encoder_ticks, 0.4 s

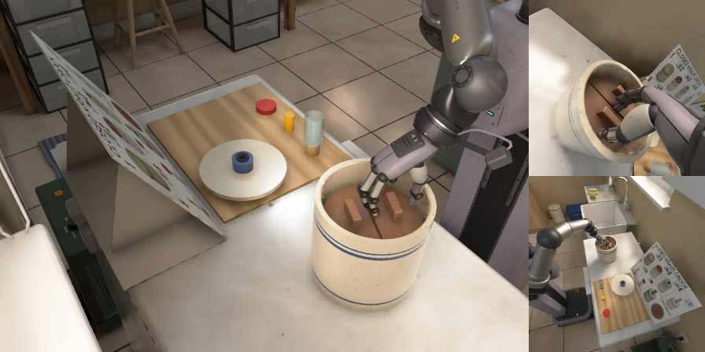R joints 149 -10 52 90 -58 -63 98, 460 131 149, -5 5 -100, 93 -36 -6, 44, tips 12 12 105, 20 68 106, 5 68 106, -9 34 54. Torso joints 686. Base. Camera 875 481 684, -36 -64 -68, -86 51 -2
3743,1933,2641,3067,1390,1337,3165,44,12,12,105,20,68,106,5,68,106,-9,34,54,686,0,0,2048

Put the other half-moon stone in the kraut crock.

3759,1939,2650,3049,1404,1310,3141,81,13,-13,103,20,89,105,5,90,105,-9,34,56,686,0,0,2048
